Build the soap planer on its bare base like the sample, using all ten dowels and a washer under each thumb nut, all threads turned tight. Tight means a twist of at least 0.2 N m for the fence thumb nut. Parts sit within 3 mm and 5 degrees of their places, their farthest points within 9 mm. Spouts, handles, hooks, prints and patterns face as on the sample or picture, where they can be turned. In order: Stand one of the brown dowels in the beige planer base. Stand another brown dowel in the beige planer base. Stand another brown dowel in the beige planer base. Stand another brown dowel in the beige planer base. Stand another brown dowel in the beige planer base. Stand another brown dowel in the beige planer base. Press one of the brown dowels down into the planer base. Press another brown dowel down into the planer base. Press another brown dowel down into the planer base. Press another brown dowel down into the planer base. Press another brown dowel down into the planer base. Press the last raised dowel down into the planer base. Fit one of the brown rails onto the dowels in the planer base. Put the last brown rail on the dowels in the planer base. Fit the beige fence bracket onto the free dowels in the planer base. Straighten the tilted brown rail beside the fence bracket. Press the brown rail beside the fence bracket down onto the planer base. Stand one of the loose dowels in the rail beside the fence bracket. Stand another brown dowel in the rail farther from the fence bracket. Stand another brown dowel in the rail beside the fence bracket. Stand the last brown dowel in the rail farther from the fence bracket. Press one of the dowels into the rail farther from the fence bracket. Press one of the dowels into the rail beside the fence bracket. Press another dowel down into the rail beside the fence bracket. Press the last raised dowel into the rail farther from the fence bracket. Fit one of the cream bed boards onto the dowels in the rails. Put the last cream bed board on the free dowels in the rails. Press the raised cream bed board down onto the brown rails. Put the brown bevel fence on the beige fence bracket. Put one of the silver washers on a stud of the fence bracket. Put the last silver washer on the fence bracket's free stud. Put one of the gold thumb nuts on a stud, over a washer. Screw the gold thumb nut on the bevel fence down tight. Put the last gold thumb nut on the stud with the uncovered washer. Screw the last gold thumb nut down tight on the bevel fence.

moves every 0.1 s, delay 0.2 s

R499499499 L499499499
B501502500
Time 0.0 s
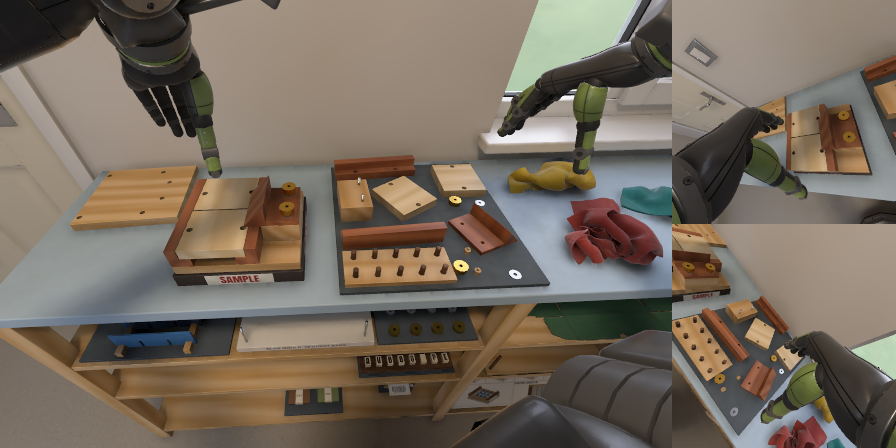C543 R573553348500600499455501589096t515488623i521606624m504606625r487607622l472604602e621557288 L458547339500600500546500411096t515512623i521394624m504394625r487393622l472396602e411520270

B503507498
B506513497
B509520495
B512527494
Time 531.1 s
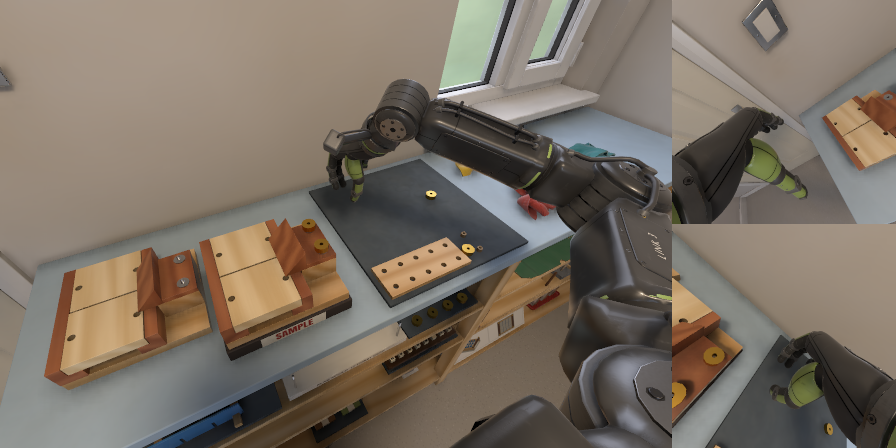C543 R511595377500600500446500584036t515521624i523573626m506572625r490540566l479539560e592561324 L376548294501600500545500411096t515512623i521394624m504394625r487393622l472396602e372539208

R546515527501503500500
R546515527
R547515526501502500500
R547514526501503500500
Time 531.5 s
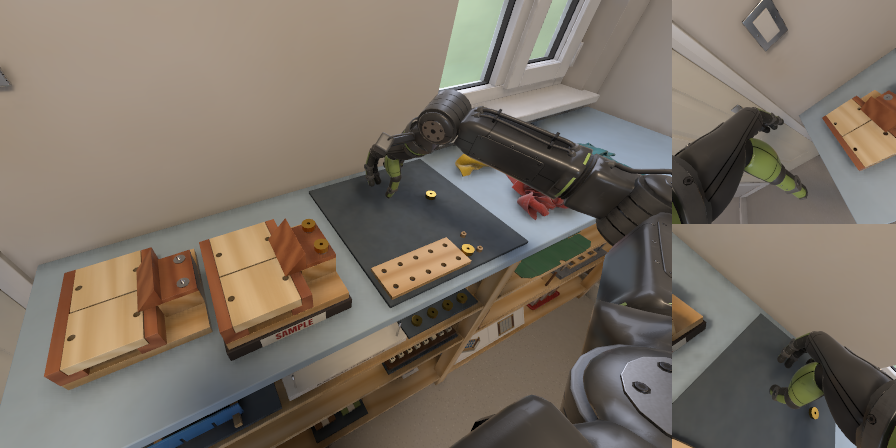C543 R531601390499600501449499586036t515521624i523573626m506572625r490540566l479539560e600562317 L376548294501600500545500411096t515512623i521394624m504394625r487393622l472396602e372539208

R547515527501503500500
R545515526501503500500
R542514524501503500500e500500500
R537513521501502500500
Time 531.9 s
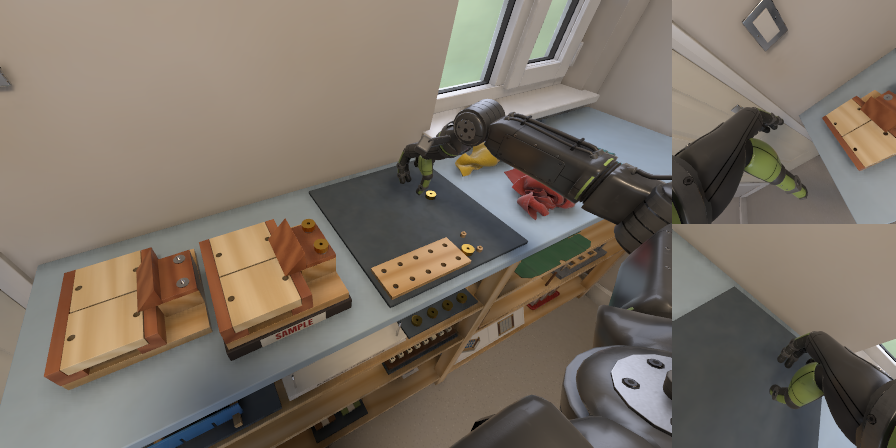C543 R551608402499600502452498588036t515521624i523573626m506572625r490540566l479539560e603562315 L376548294501600500545500411096t515512623i521394624m504394625r487393622l472396602e372539208

R527512516
R517513509501501500500
R509510504
R502506501
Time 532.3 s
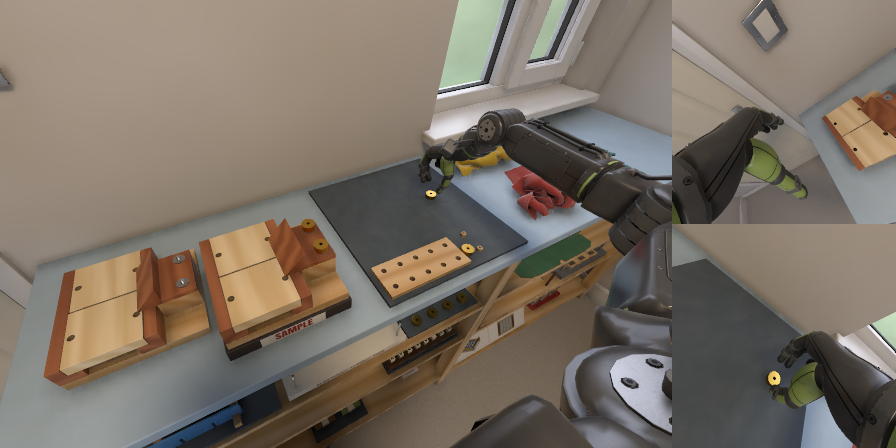C543 R563615409499600503454497589036t515521624i523573626m506572625r490540566l479539560e601564316 L376548294501600500545500411096t515512623i521394624m504394625r487393622l472396602e372539208

R499503499
hold
hold
hold
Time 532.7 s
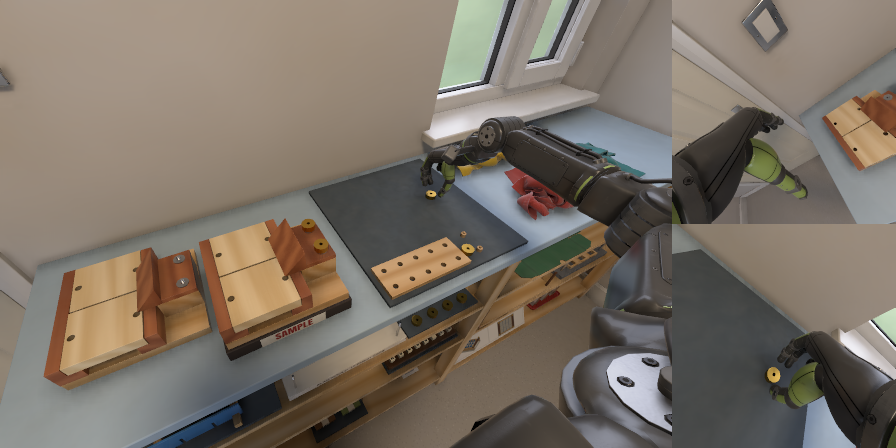C543 R564617410499600503455497589036t515521624i523573626m506572625r490540566l479539560e601564316 L376548294501600500545500411096t515512623i521394624m504394625r487393622l472396602e372539208

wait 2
R499498499
hold
R499498498
hold
R500499499
hold
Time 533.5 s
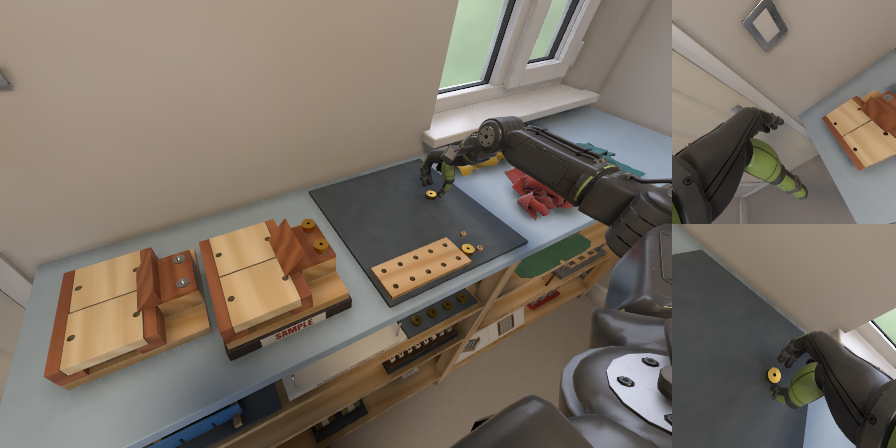C543 R564617409499600503455497589036t515521624i523573626m506572625r490540566l479539560e601564316 L376548294501600500545500411096t515512623i521394624m504394625r487393622l472396602e372539208

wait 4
R499500500
R499503500
R499506500
R500507499
R500507499
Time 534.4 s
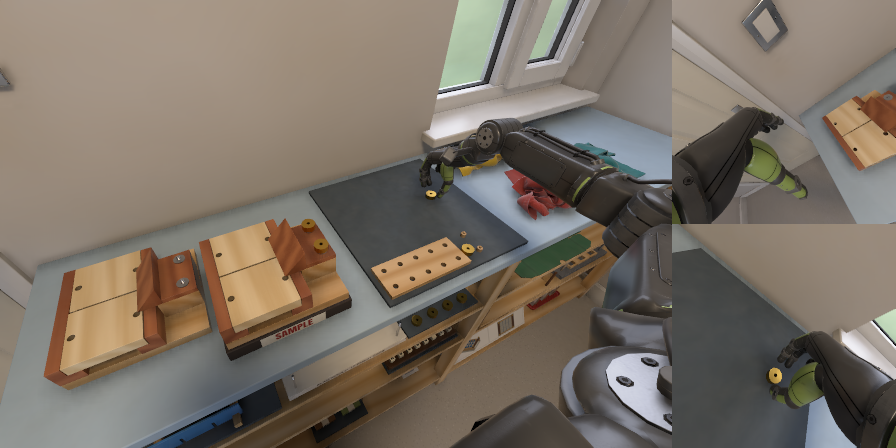C543 R563619410499600503455497589036t515521624i523573626m506572625r490540566l479539560e601565316 L376548294501600500545500411096t515512623i521394624m504394625r487393622l472396602e372539208

R500507499
R500506499
R500503499
R500500499
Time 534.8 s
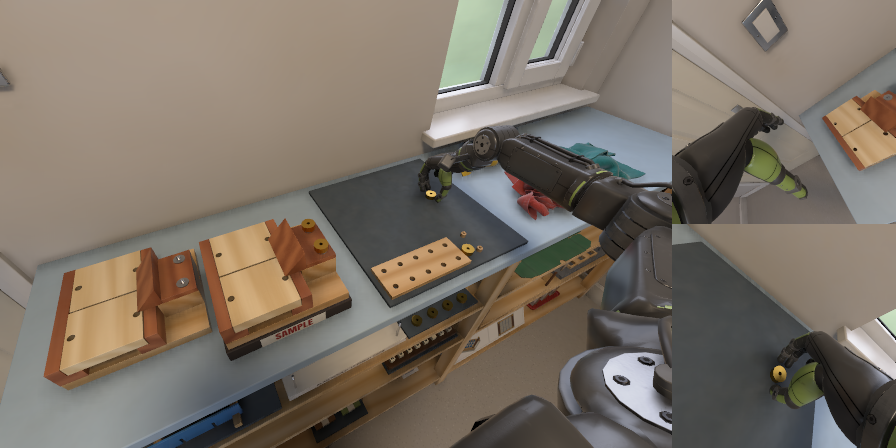C543 R563622410499600503455497589036t515521624i523573626m506572625r490540566l479539560e600566316 L376548294501600500545500411096t515512623i521394624m504394625r487393622l472396602e372539208

hold
hold
Rt500512500i500488500m500488500
hold
Rt500512500i500488500m500489500
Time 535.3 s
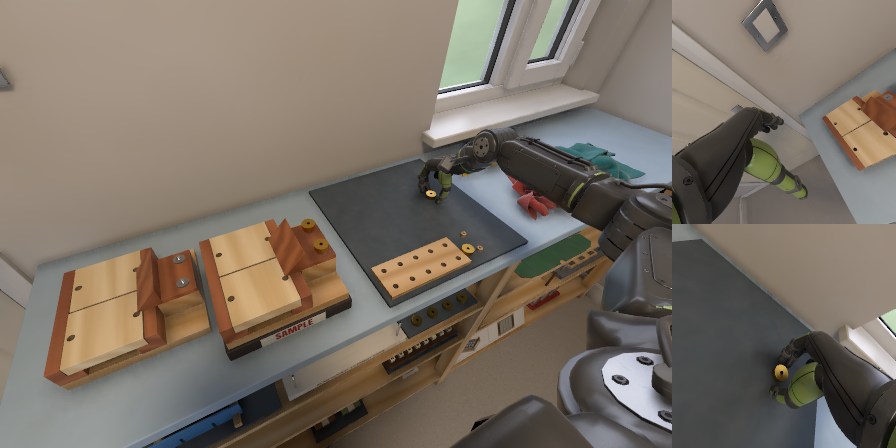C543 R563623410499600503455497589032t515523625i524570626m506569626r490540566l479539560e600566316 L376548294501600500545500411096t515512623i521394624m504394625r487393622l472396602e372539208

Rt500502499i500499499m500500499r500500499
Rt501507497i499499498m500499497r500500497l500501498
Rt501510496i499498498m500498497l501500497
Rt501509497r500500497l501501497
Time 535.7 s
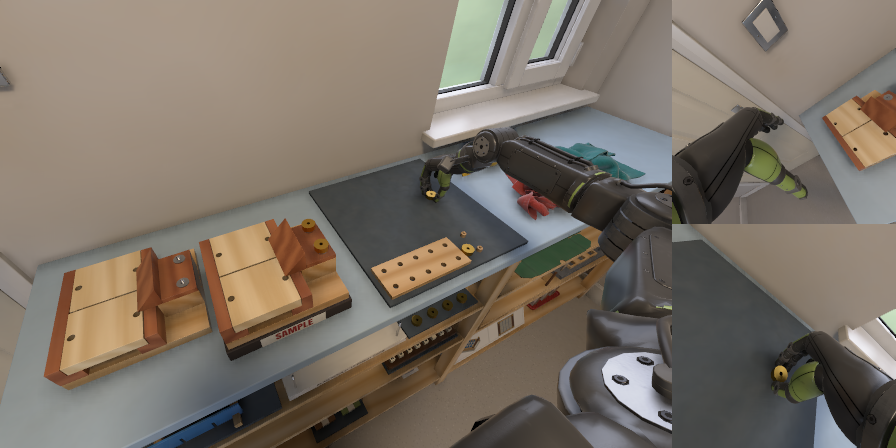C543 R563623410499600503455497589021t515528625i524564626m506564625r490540565l478539559e600566316 L376548294501600500545500411096t515512623i521394624m504394625r487393622l472396602e372539208

Rt501509498i499494499m500494499r500500497l501501497
Ri499493499r500500497
Rr500500497l500500498
Ri499495499r500500497l500500498
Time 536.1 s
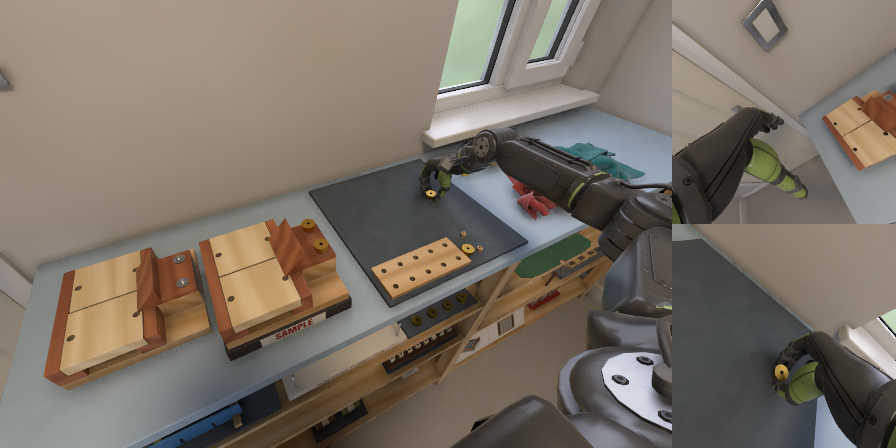C543 R563623410499600503455497589020t515529624i524564626m506563625r490540561l479540555e600566316 L376548294501600500545500411096t515512623i521394624m504394625r487393622l472396602e372539208

R500497499
R500494499t501511497m500496498r500501497l500501498
R500489499
R500484499
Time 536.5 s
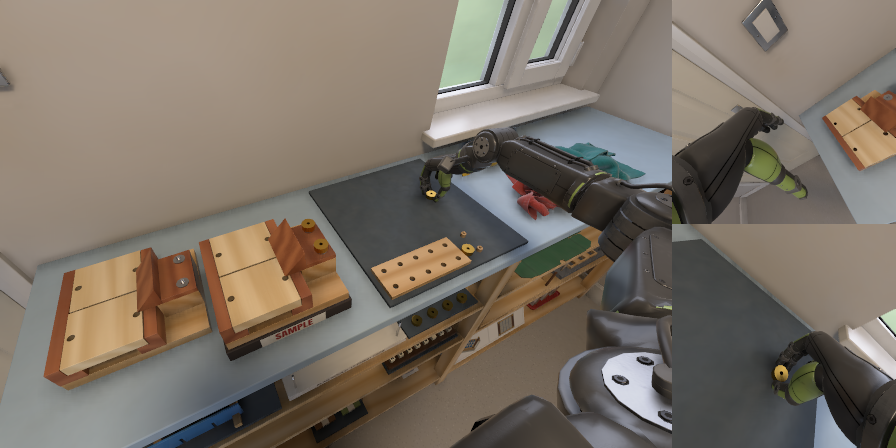C543 R563622410499600503455497589020t515529624i523564626m506563625r490541558l479541553e600566316 L376548294501600500545500411096t515512623i521394624m504394625r487393622l472396602e372539208

R500478499r499501499l500501499
R500472498
R500475498
R500486499t500510498r500502499
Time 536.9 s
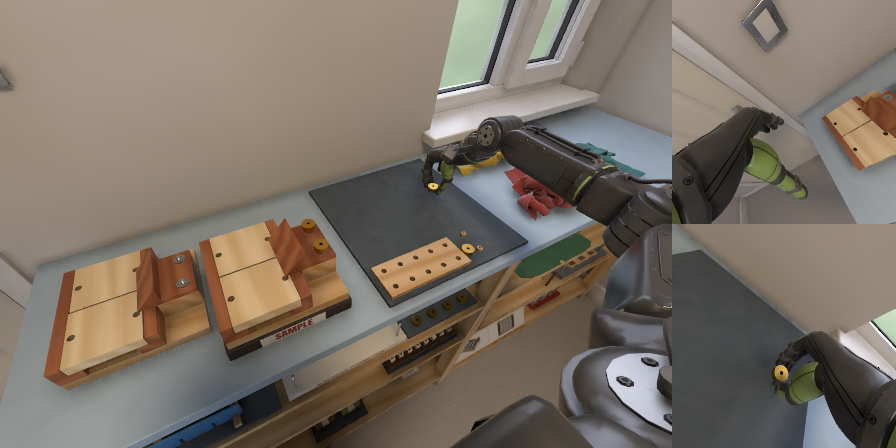C543 R563613410499600503455497589019t515529624i523564626m506563625r490542557l478542551e601564316 L376548294501600500545500411096t515512623i521394624m504394625r487393622l472396602e372539208

R500496499
R500502499
R500503499
hold
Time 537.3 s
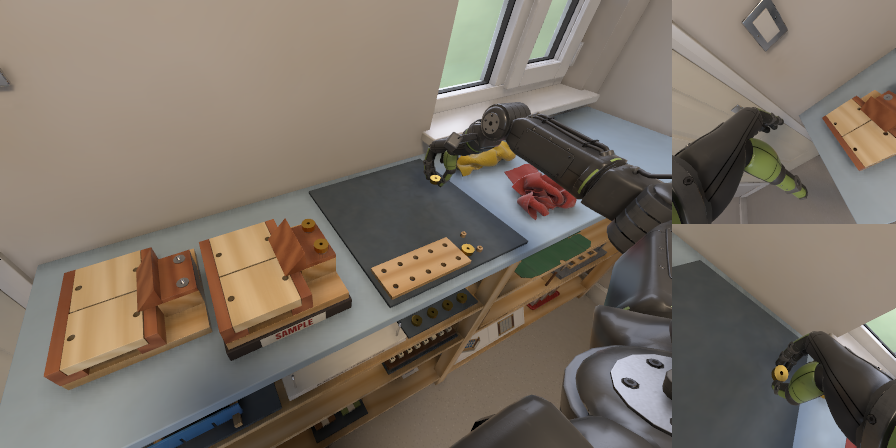C543 R564611410499600503455497589020t515529624i523564626m506563625r490543556l478542551e601563316 L376548294501600500546500411096t515512623i521394624m504394625r487393622l472396602e372539208

hold
hold
B500504498
B499514491
B498529482
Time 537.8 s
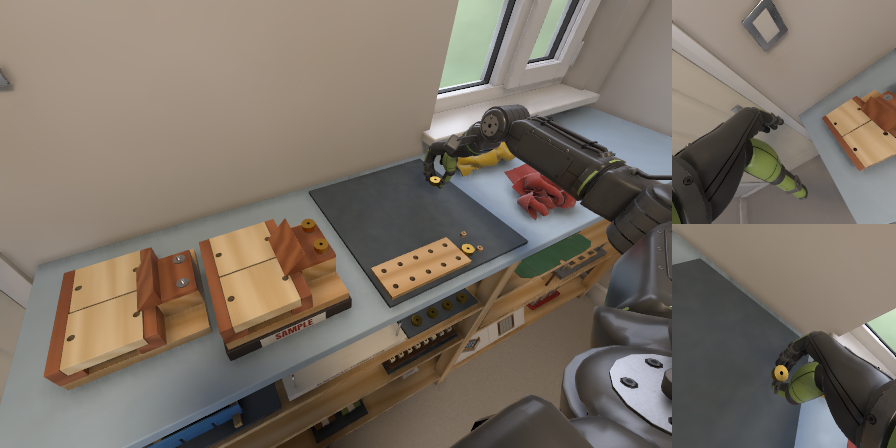C543 R563611410499600503455497589020t515529624i523564626m506563625r490543556l478542551e601563316 L376548294501600500545500411096t515512623i521394624m504394625r487393622l472396602e371539208

B497543474
B496552468
B496556466
B496555466
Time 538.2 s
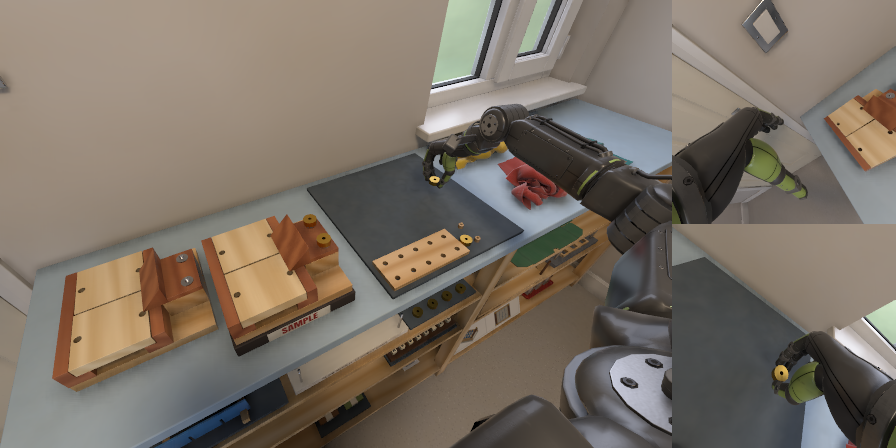C543 R562611409499600503455497589020t515529624i523564626m506563625r490543556l478542551e601563315 L374548293501600500546500411096t515512623i521394624m504394625r487393622l472396602e371540207

B497549470
B497539476
B498526484
hold
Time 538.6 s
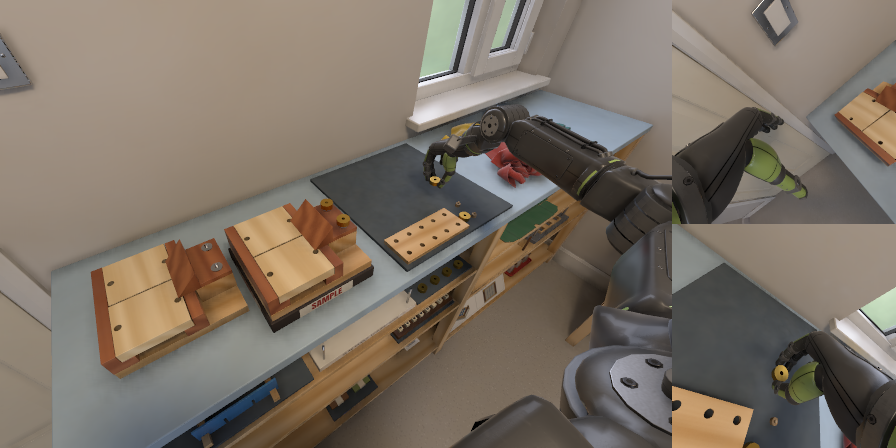C543 R564611410499600503455497589020t515529624i523564626m506563625r490543556l478542551e601563315 L376549294501600501545500411096t515512623i521394624m504394625r487393622l472396602e371539209

hold
hold
hold
hold
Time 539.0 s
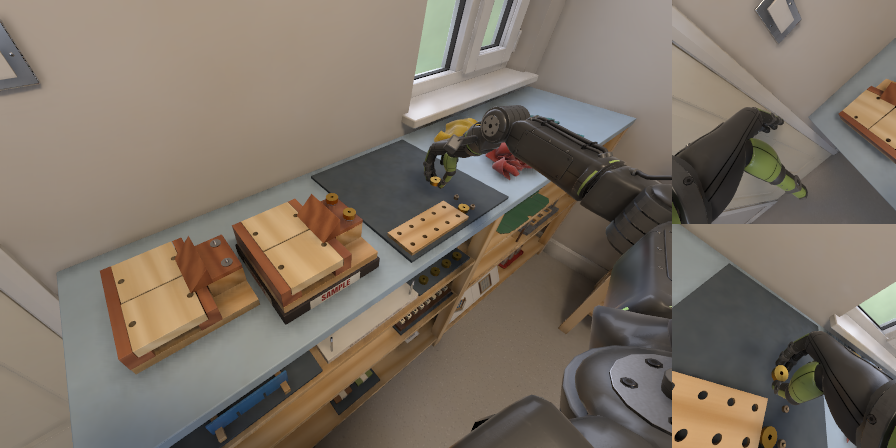C543 R564612410499600503455497589020t515529624i523564626m506563625r490543556l478542551e602563316 L376548295501600500545500411096t515512623i521394624m504394625r487393622l472396602e372539209

hold
hold
hold
Rt502510497i500495498m500496499
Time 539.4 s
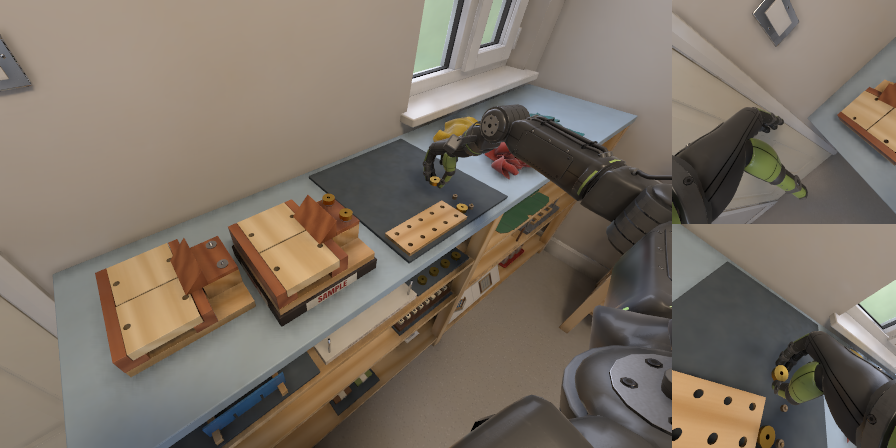C543 R564611410499600503455497589020t515529624i523564626m506563625r490543556l478542551e602563316 L376548294501600500546500411096t515512623i521394624m504394625r487393622l472396602e372539208

hold
R500498499
R500494499
R499490498
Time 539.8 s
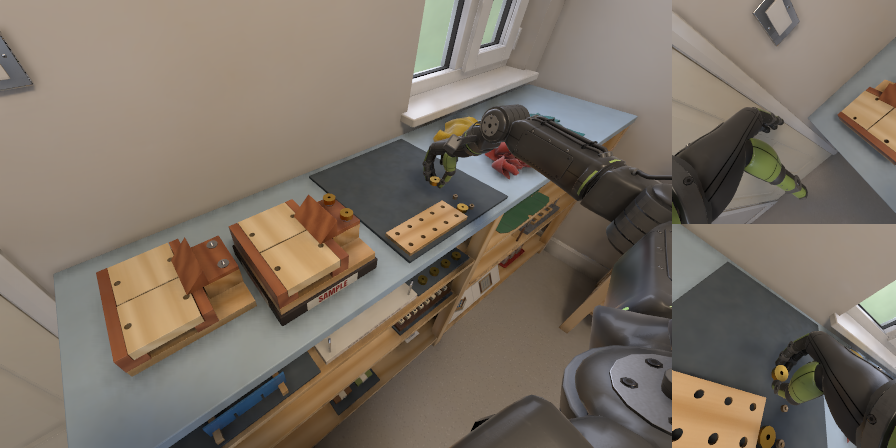C543 R563611410499600503455497589019t515529624i524564625m506564625r490543556l478542551e601563316 L376548294501600500545500411096t515512623i521394624m504394625r487393622l472396602e372539208

R494485496500499500500
R486483493500497500500
R475483488500495500500
R465484483500494500500
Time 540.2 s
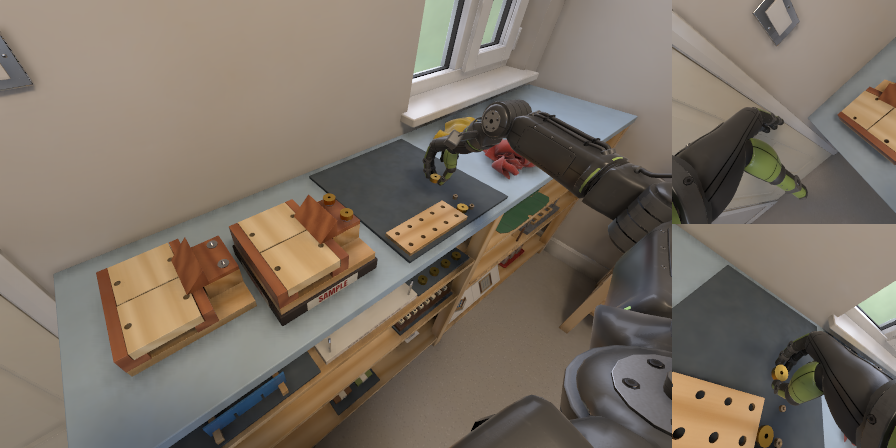C543 R562607409499600503454497589019t516529624i524564625m506564625r490543556l478542551e601562316 L376548294501600500545500411096t515512623i521394624m504394625r487393622l472396602e372539208

R458484480500493500500
R454483479500492500500
R453483478500491500500
R454484477500491500500
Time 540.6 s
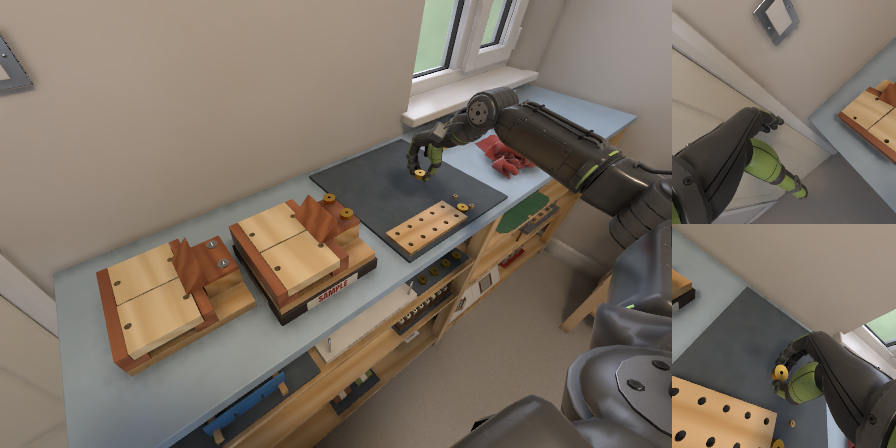C543 R546601402499600503445497584019t516529624i524564625m506564625r490543556l478542551e600562317 L376548294501600500545500411096t515512623i521394624m504394625r487393622l472396602e372539208

R454484478500492500500e488498510
R453483478500492501500e485498512
R453484478500491501500e483498513
R454485478500491500500
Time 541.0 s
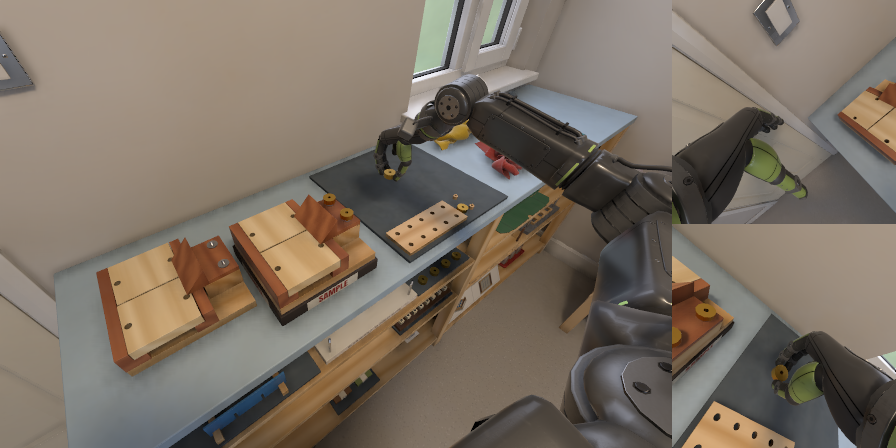C543 R526594393498600503435497576019t516529624i524564625m506564625r490543556l478542551e595561321 L376548294501600500545500411096t515512623i521394624m504394625r487393622l472396602e372539208

R454484478500492500500
R453486478500492500500
R453488478500491500500
R453491478500491500500
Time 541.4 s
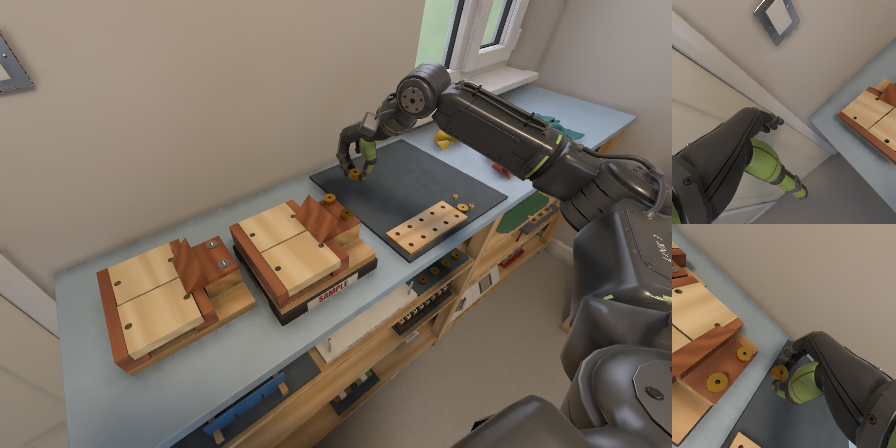C543 R506588383498600503426496567019t516529624i524564625m506564625r490543556l478542551e586561328 L376548294501600500545500411096t515512623i521394624m504394625r487393622l472396602e372539208

R452494477500491501500
R452497477500491501500e468499512
R453501478500491500500e466498511
R453504478500492500500
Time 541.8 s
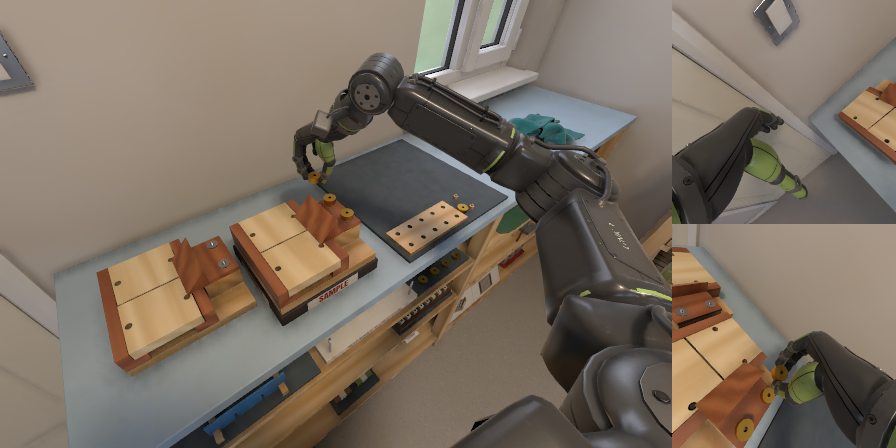C543 R485585374497600502418496557019t516529624i524564625m506564625r490543556l478542551e572561333 L376549294501600500545500411096t515512623i521394624m504394625r487393622l472396602e372539208

R453509478500492501500
R455514478500491501500
R456518479500491500500
R457519480500492500500
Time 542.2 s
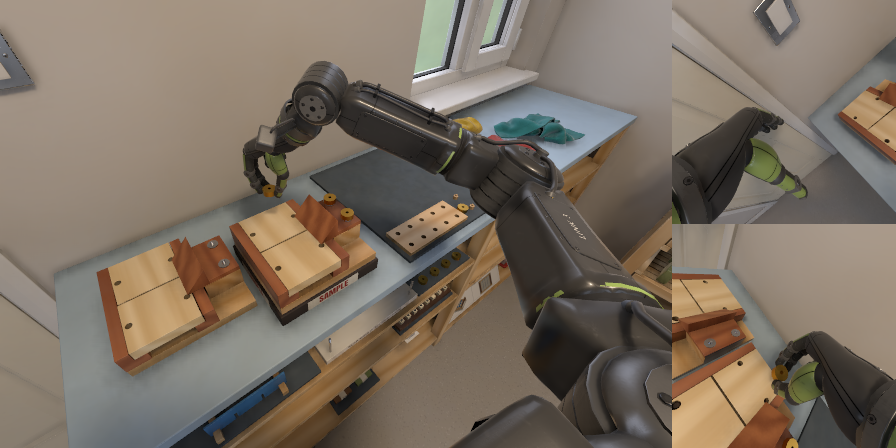C543 R464588364497600502411496546019t516529624i524564625m506564625r490543556l478542551e557563337 L376548294501600500545500411096t515512623i521394624m504394625r487393622l472396602e372539208

R461518481500493501500
R466517484501494501500e472506498
R476516488501496501500
R485514492500497501500
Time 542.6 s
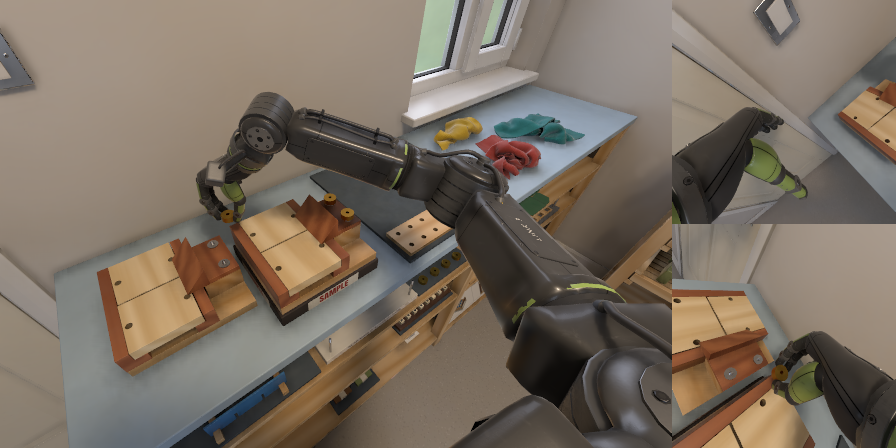C543 R446597356497600501406497535019t516529624i524564625m506564626r490543556l478542551e543566336 L376548294501600500545500411096t515512623i521394624m504394625r487393622l472396602e372539208

R494511496
R499507499
R501503500
hold
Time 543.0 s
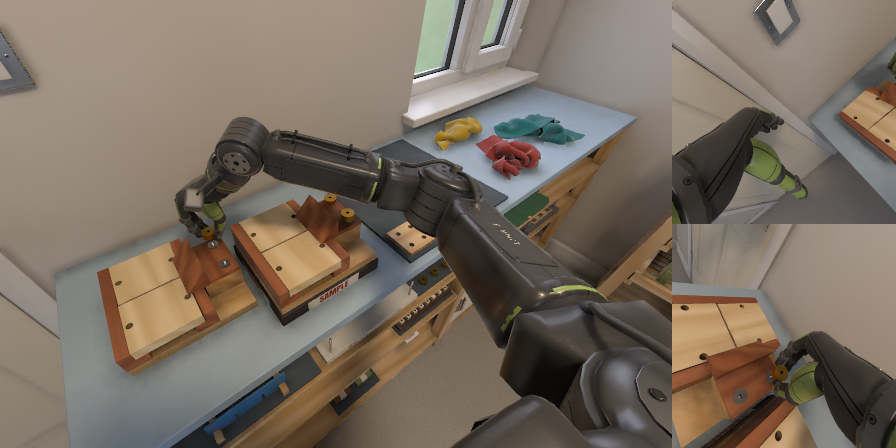C543 R440603353496600501405496531019t516530624i524564625m506564626r490543556l478542551e540569336 L376549294501600500546500411096t515512623i521394624m504394625r487393622l472396602e372539208

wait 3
R502499499
R503499500
hold
hold
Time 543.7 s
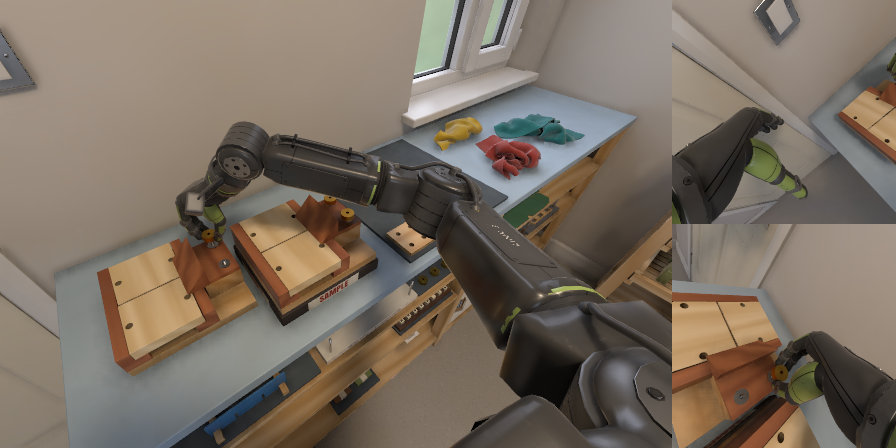C543 R440604353496600501405496531019t516530624i524564625m506564626r490543556l478542551e540569336 L376549294501600500545500411096t515512623i521394624m504394625r487393622l472396602e372539208

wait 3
Rt501509498i498494499m500495498
hold
hold
R500500499501500499500
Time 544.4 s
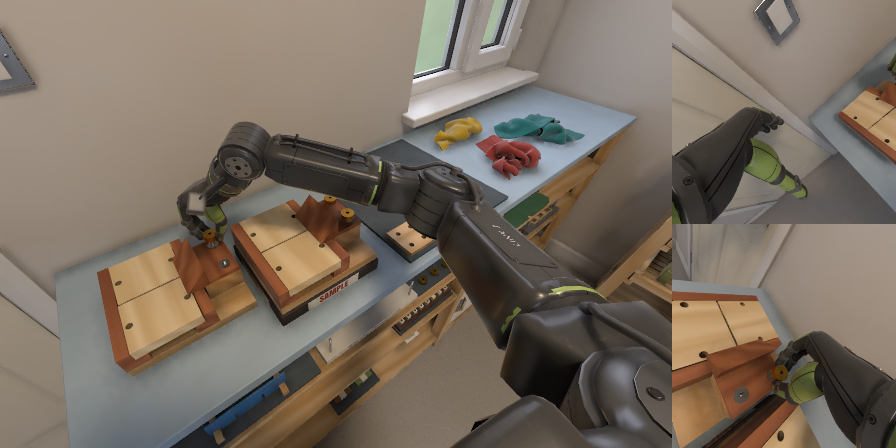C543 R440604353496600501405496531019t516529624i524564626m506564625r490543556l478542551e540569336 L376549294501600500545500411096t515512623i521394624m504394625r487393622l472396602e372539208

R500501498502500499500
R500501499502500499500
R501501500
hold
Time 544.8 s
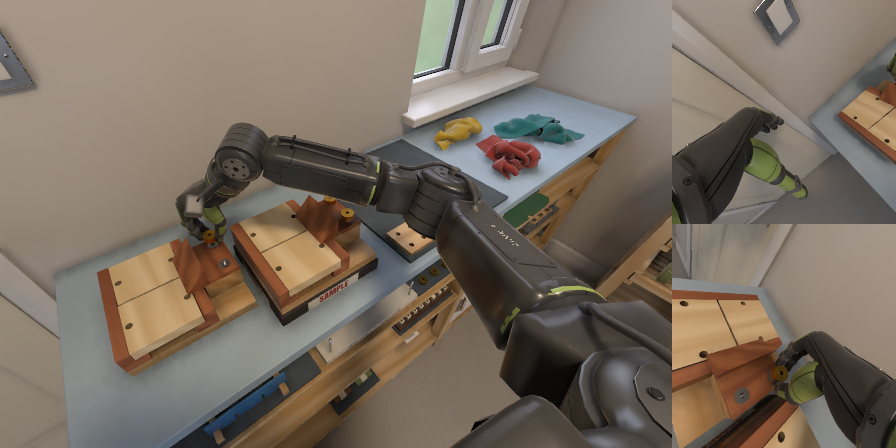C543 R440604353497600503405496531020t515529624i523564626m506563625r490543556l478542551e539569336 L376549294501600500545500411096t515512623i521394624m504394625r487393622l472396602e372539208

hold
hold
R501500499
R501501499
R501502499
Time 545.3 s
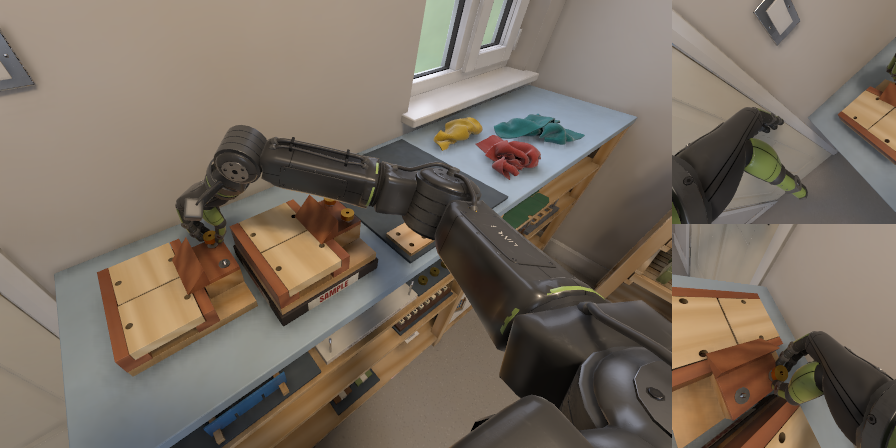C543 R440605353498600503405497531020t515529624i523564626m506563625r490543556l478542551e539569335 L376549294501600500545500411096t515512623i521394624m504394625r487393622l472396602e372539208

R501502500
R501503500
R502503500500502500500
R502501499500514500500
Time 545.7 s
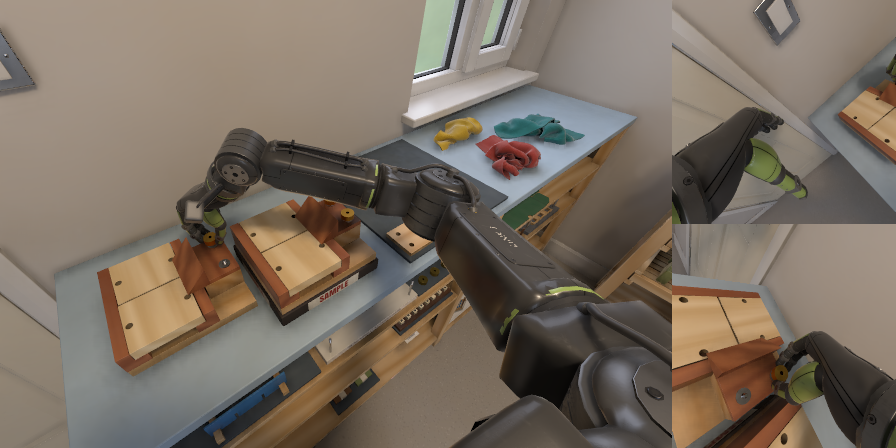C543 R440606353498600503405497531019t516529624i523564626m506563625r490543556l478542551e539570335 L376549294501600500545500411096t515512623i521394624m504394625r487393622l472396602e372539208

R502501499500527500500
R502501499500534500500
R502501499501536500500
R501500499501536500500e476498496
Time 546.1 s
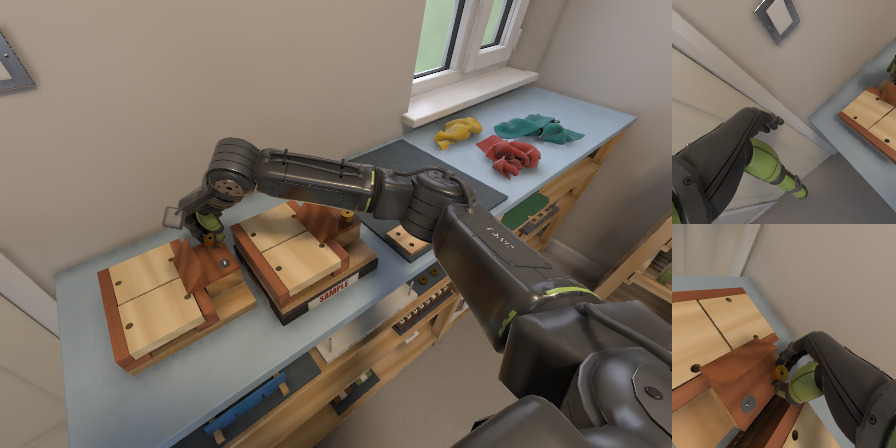C543 R440607353499600504420496560019t515529624i523564626m506563625r490543556l478542551e537571335 L376549294501600500545500411096t515512623i521394624m504394625r487393622l472396602e372539208

R501500499500536499500
R501500499500536499500
R501500499500535500500
R501500499500535500500
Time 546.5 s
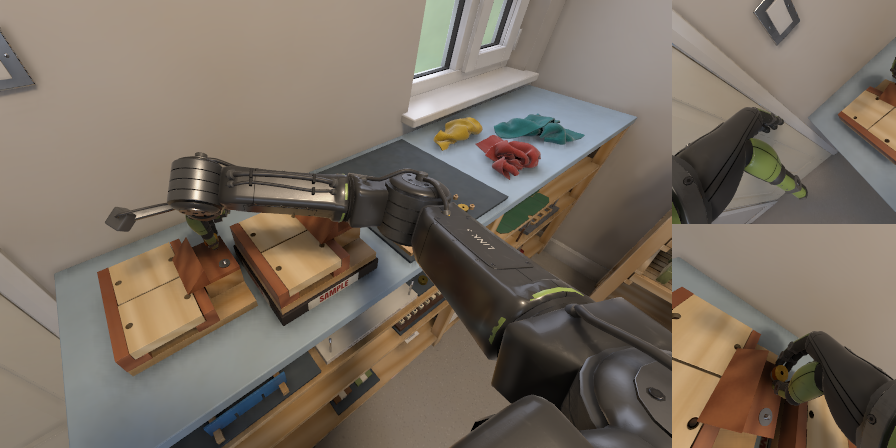C543 R440607353501600504462496592019t515529624i523564626m506563625r490543556l478542551e526570333 L376549294501600500545500411096t515512623i521394624m504394625r487393622l472396602e372539208

R501500499500533499500
R502500499501521499500
hold
R502500499500501500500
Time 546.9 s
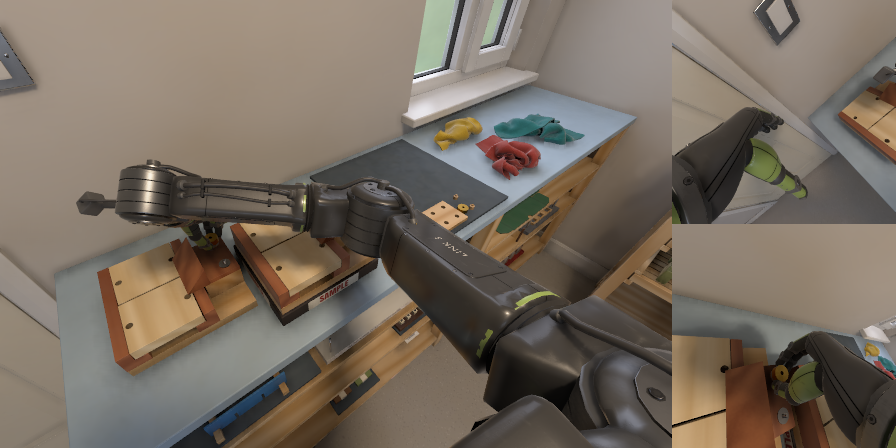C543 R440607353504600504504496600019t515529624i523564626m506563625r490543556l478542551e514570328 L376549294501600500546500411096t515512623i521394624m504394625r487393622l472396602e373539208

hold
Rt501507499i499495499m500496499
Rt500502500i500498500m500499500
Rt500499500i500501500m500501500
Rt500497500i500503500m500503500
Rt500495500i499505500m500505500
Rt500493500i500508500m500507500r500498503l501498503
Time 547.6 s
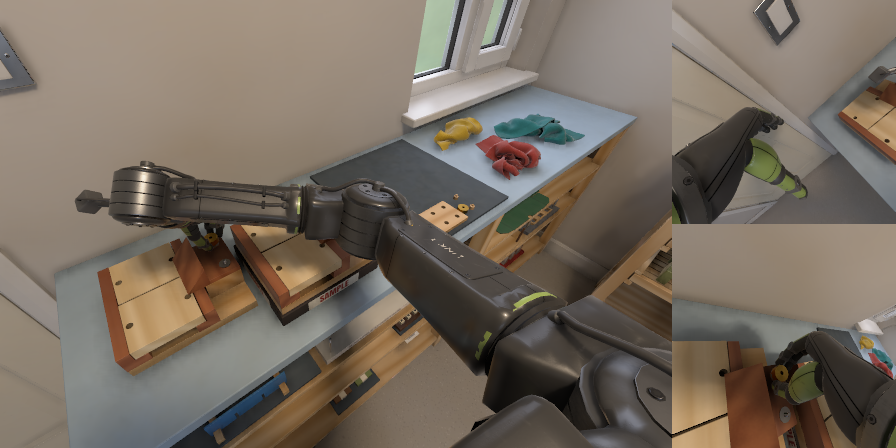C543 R440607353504600504505496600022t515528625i524565626m506565626r490543556l478542551e514570328 L376548294501600501545500411096t515512623i521394624m504394625r487393622l472396602e373539208

Rt500496500i500505499r500499503l500499503
Rm500502500r500498506l501498505
Ri500499500r500499503l500499503
R501499500
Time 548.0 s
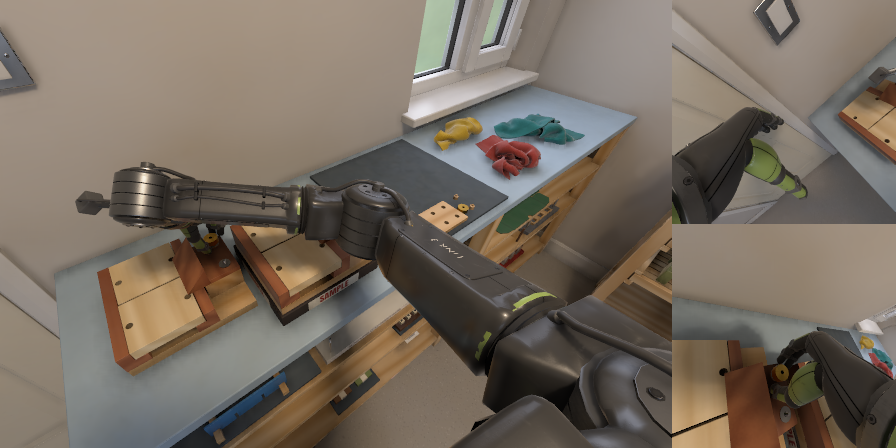C543 R440607353504600504505496600035t515522625i524572626m506572626r490542559l478541554e514571328 L376548294501600500545500411096t515512623i521394624m504394625r487393622l472396602e373539208

Rr500500502l500500502
hold
Rr500500502
Rr500500502l501500502
Rr500500502
R501498499
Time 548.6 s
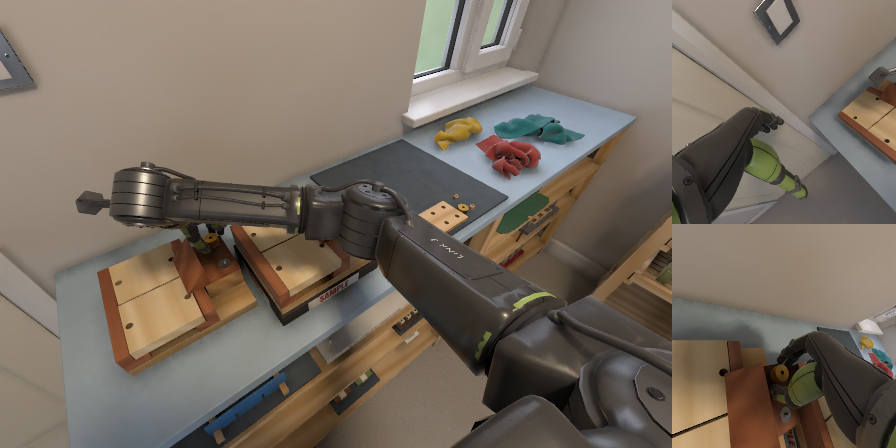C543 R440607353504600504505496600034t515522625i524571626m506571626r490541564l479540559e514571328 L376549294501600500545500411096t515512623i521394624m504394625r487393622l472396602e373539208

R501494499r500499501e500494501
R501489499500500501500r500499501
R502487500501500502500
R502488500
hold
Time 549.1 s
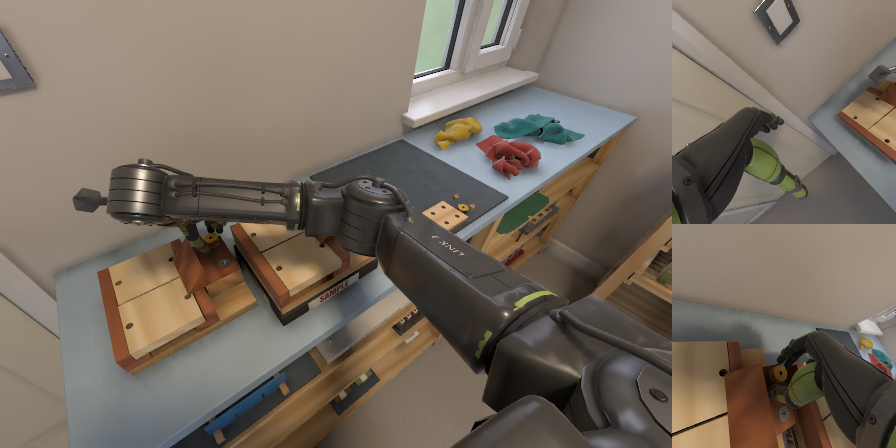C543 R440604353503600504505496600034t515522625i524571626m506571626r490540566l479540560e514568328 L376549294501600500545500411096t515512623i521394624m504394625r487393622l472396602e373539208

R501497499
hold
hold
R502499500500478501500t500507500i500492500m500493500
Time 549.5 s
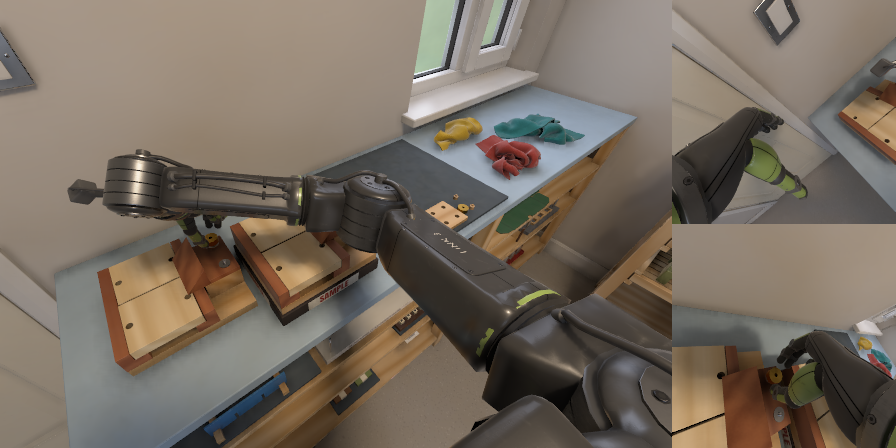C543 R440602353502600505505495600034t515522625i524571626m506571626r490540566l479540560e514568328 L376549294501600500545500411096t515512623i521394624m504394625r487393622l472396602e373539208

R502499500500455501500t500513500i500487500m500487500
R504499500500447500500t500512500i500490500e549502516
R503499500500446500500t500505499i500493499e544499512
R502498500499447500500m500499499
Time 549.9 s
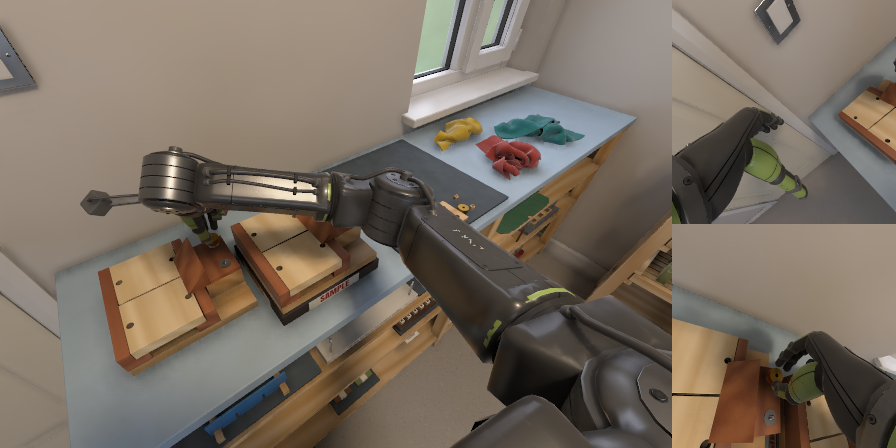C543 R440602353499600505455496589013t515532625i524560626m506560626r490540566l479540560e528569333 L376548294501600500545500411096t515512623i521394624m504394625r487393622l472396602e372539208

R502498500499448501500t501508497i499494498m500495498r500500499l500500499e527498505
R501498501500451502500t500502499i500498499m500498499r500501500l500499500
R501498502500454502500t502516494i499492497m500491496r500500498l500500498
R501499501500456501500t503527487i497486494m499486493r500500497l500500497
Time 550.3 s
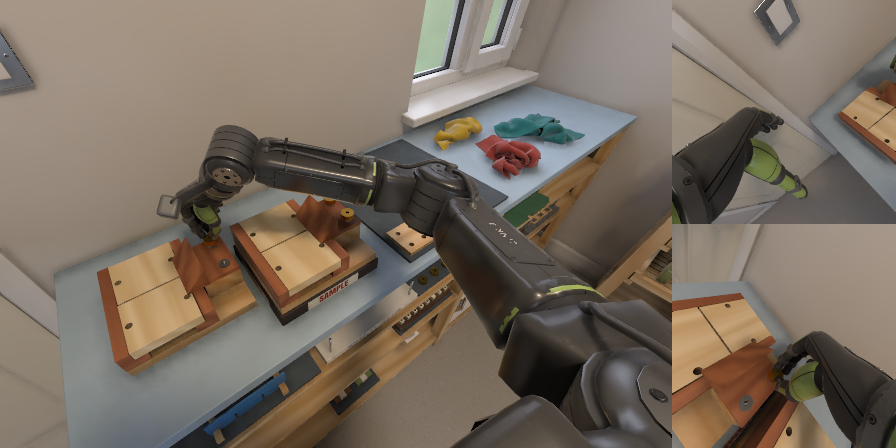C543 R440602353497600502406496534002t516538622i523555624m506556624r490540565l479539559e539568336 L376548294501600501545500411096t515512623i521394624m504394625r487393622l472396602e372539208

R501498501500456501500t504531483i497484493m499484491r500500497l501500497
R501499501500458501500t503521489i498488495m499491495r500500497l501501497
R501504499500473501500t499488505i501506502m501509504r500500502l500500502
R501508499500493500500r500501503l500500502
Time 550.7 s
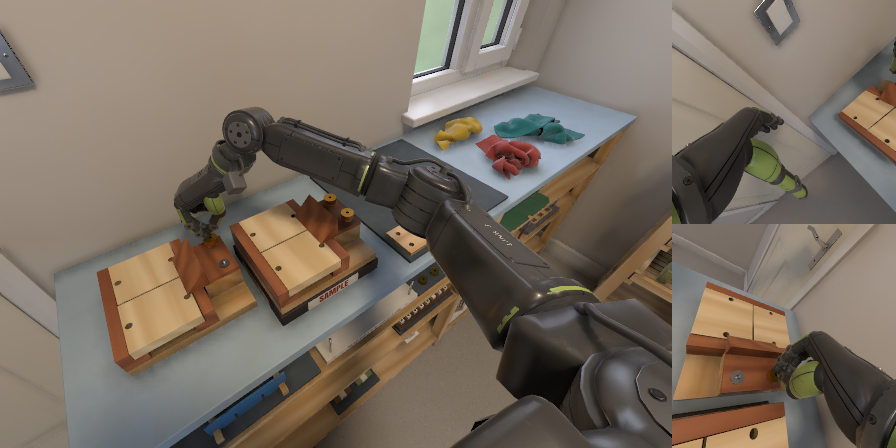C543 R440602353495600499404495471000t516554616i526549623m505545619r490540562l479540556e532568335 L376548294501600500545500411096t515512623i521394624m504394625r487393622l472396602e372539208

R502507500500517500500t498481507
R503505500501535499500r500500502l500500502e527501505
R502505500501542499500i501506502e528494505
R501505500500542500500t497483505i501506503m500510505e518491504
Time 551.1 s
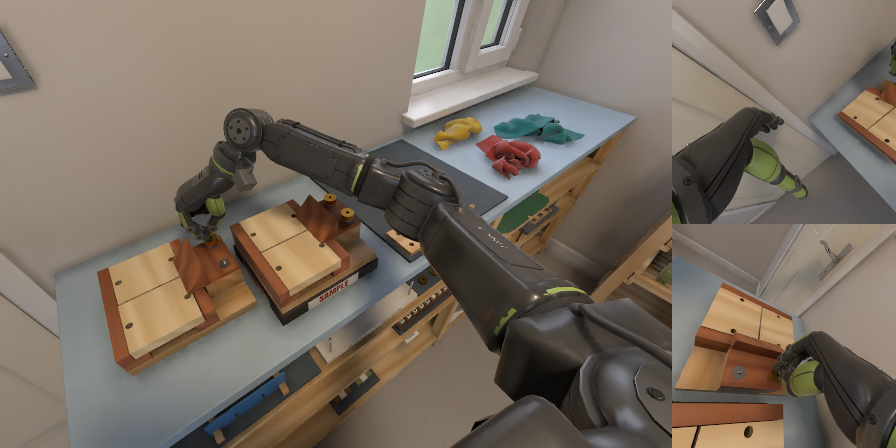C543 R440603353495600500401495487000t516551618i525554624m505549621r490541565l479539558e536569336 L376548294501600501545500411096t515512623i521394624m504394625r487393622l472396602e372539209

R501505500500541500500i501507503
R501506499500543499500t499494502i500507503m500502501
R501506499500547499500t500496502i500508502
R501506500501550500500t501500501i500508502
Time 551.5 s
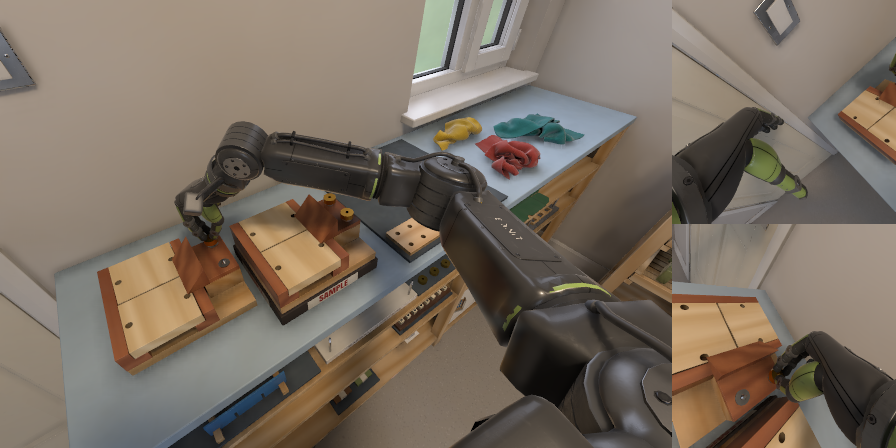C543 R439603353496600502412496547005t514535623i524554625m506557625r490540566l478539559e539565337 L376548294501600501546500411096t515512623i521394624m504394625r487393622l472396602e372539209

R501506500501554499500i500509501m501501500
R501506501500557499500e451500487
R501505501500559499500t501501500i500508501e446500481
R502505501501559499500t501502499i500505501e443497476
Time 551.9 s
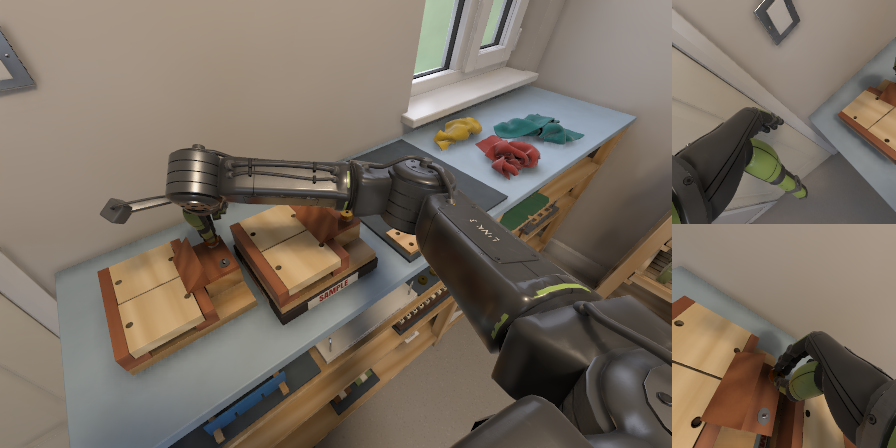C543 R439603353500600504480496598007t515535624i523556624m506557624r490540566l478539559e524565334 L376548294501600501545500411096t515512623i521394624m504394625r487393622l472396602e372539209

R502505501501555499500t501510497i500498500m500497499r500500498l500500499e446487474
R502505501501551499500t502519493i499493498m499493497r500500497l501500497e452475472
R503502500501538500500t503527488i498488496m499488494e464477477
R503496500501519500500t504527487i498488495r500500497l501501497
